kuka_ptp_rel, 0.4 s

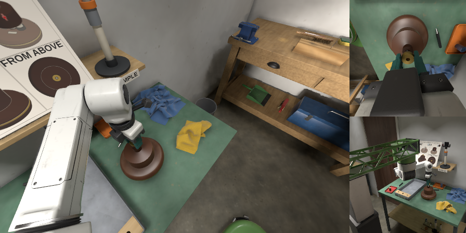R joints -68 69 87 101 -70 -96 -138, 760 116 188, 0 0 -100, 95 30 0, 33. Torso joints 519. Base. Head -40 53. Camera 499 148 632, 46 -38 -80, -64 -77 0

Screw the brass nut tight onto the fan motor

PTP_REL {A1 -0.58, A2 -1.23, A3 0.92, A4 -0.44, A5 1.39, A6 1.07, A7 0.49}
GRIP(15.5)
